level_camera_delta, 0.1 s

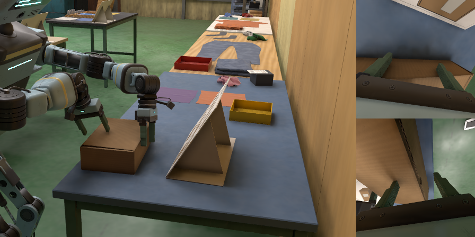R -282 568 1414, 29 91 29, -95 25 17, 80. L -90 601 1402, 4 96 -28, -20 -27 -94, 103. Base. Camera 662, 1 34 94, 100 -3 0

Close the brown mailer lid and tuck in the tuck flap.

R500501500500500501499 L500500500 B500500500
